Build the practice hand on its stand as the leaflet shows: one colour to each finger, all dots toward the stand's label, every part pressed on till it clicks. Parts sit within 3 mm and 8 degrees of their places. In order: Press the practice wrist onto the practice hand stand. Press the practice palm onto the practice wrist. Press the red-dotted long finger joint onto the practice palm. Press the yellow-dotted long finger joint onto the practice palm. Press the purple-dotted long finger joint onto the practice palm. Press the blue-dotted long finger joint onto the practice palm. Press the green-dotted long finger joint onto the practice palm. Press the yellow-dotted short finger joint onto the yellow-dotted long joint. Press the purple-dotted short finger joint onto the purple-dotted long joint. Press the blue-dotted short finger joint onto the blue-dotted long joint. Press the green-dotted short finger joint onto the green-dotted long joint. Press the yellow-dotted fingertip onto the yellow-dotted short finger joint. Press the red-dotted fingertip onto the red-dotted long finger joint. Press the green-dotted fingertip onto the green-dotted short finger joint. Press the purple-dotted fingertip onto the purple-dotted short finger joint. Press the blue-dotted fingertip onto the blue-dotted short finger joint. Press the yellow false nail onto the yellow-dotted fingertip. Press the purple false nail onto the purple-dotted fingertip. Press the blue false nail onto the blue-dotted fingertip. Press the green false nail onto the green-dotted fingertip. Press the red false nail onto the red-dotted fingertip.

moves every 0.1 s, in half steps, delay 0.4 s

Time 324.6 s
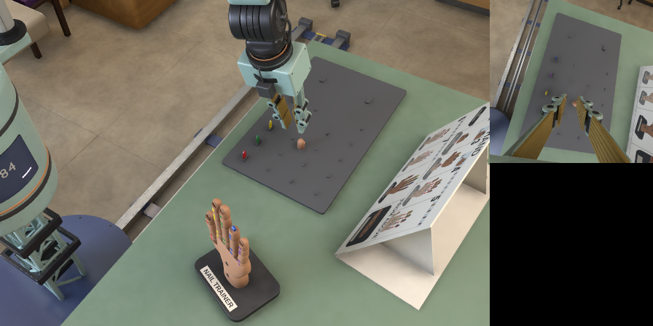C551 R520722460522597512589486457029e469527448

R502500502484476501500
R502500500484478501500
R502498502482474502500
R503500504480470504500
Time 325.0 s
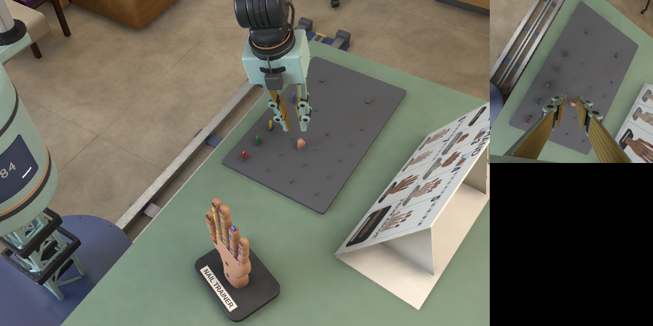C551 R521723461520598503596481481029e469527454

R504500501478468505500
R504502499478466505500
R502502502478466505500
R502502502477468505500
